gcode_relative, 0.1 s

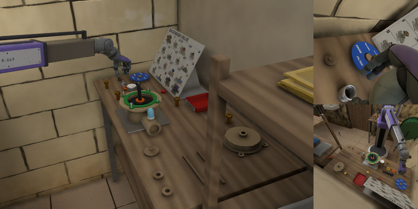R 814 281 74, 0 0 -100, 95 30 0, 41, tips 15 20 122, 23 75 123, 6 76 123, -9 31 78, -18 32 70. Base. Camera 170 -1062 694, 47 73 -49, 83 -56 -4

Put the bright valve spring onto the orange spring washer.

G91 G1 X-0.1 Y0.0 Z-13.2 A-0.1 B-0.2 C-0.3 S41.1
